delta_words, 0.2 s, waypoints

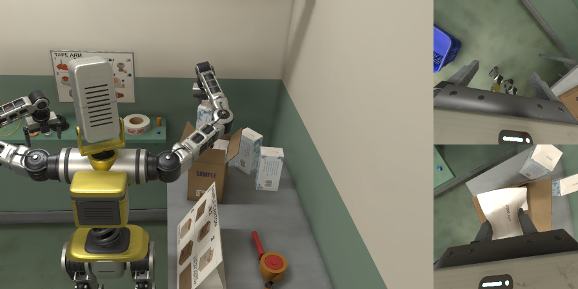R 21 969 1725, 12 98 18, 99 -10 -12, 49. L -643 1015 1456, -12 98 17, 83 0 56, 110. Base. Camera 1400, 4 56 83, 100 -7 0

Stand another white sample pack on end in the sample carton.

R left 1 down 32 near 1 tipaway 0 close 1 L right 0 B500500500
